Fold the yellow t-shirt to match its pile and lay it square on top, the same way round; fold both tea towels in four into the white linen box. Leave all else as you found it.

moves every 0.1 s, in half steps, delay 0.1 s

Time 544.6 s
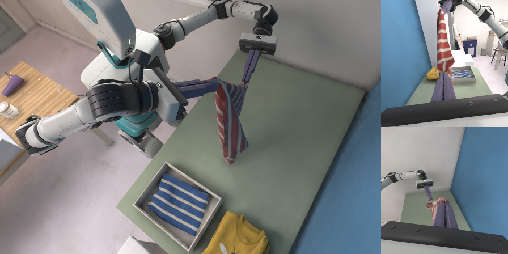C559 R490614341572552547555500416002e374611316 L517661385459528413410500543002e504666502

R487516497499498502500 L525466525505498497500
R488516495499496502500 L522464522505498497500
R490518494499496502500 L519464520506496499500
R491520496499498504500 L519462518508496498500
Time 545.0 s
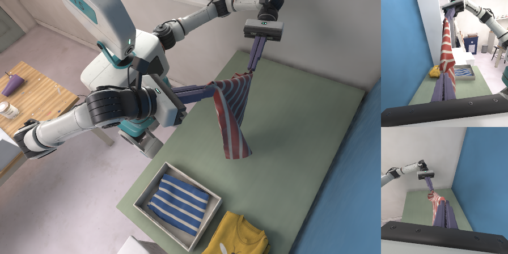C559 R488618340570554547556500417002e372613314 L522653390461533414409500541002e505662501

R491520496497498505500 L516456517507496496500
R491522496 L516452515507496496500
R491522496499498502500 L513452513505496497500
R493518498499496502500 L509460510503496497500
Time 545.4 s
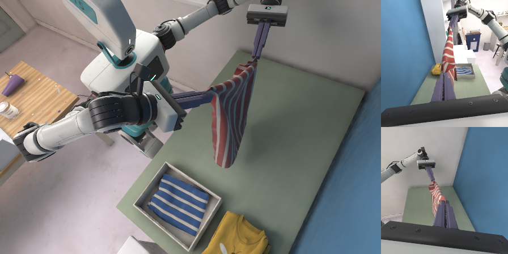C559 R486622339568556547557500418002e371614313 L526643394465538415408500538002e506657497

R496514499 L506472507504498499500
L505486503
hold
hold
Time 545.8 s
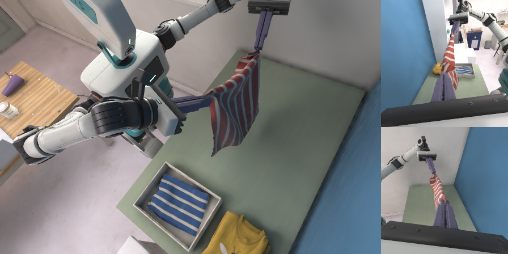C559 R485625339567557548558500419002e371615312 L527638395466541415407499537002e506655495

hold
hold
hold
hold
